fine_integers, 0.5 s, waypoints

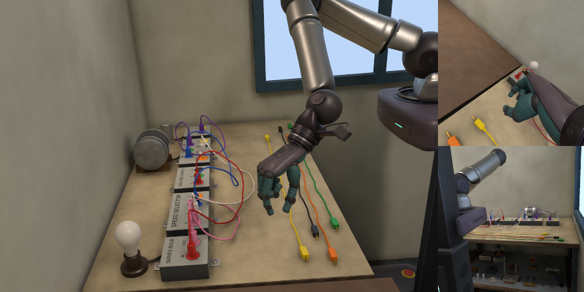R 486 273 117, 8 21 -97, 93 33 15, 12, tips 15 28 124, 15 65 125, 7 44 75, -10 40 66, -21 39 60. Base. Camera 600 985 580, 0 -92 -40, -100 3 -8
48633,27254,11725,-17570,-25183,-3361,1151,1482,2806,12404,1515,6533,12526,654,4381,7458,-951,4008,6588,-2125,3888,5979,0,0,0

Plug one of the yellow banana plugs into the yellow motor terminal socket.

42688,25715,4913,-19421,-19366,-4953,1137,1562,2768,12391,1499,6524,12521,649,4387,7475,-951,4009,6570,-2146,3948,5985,13,-5,-1
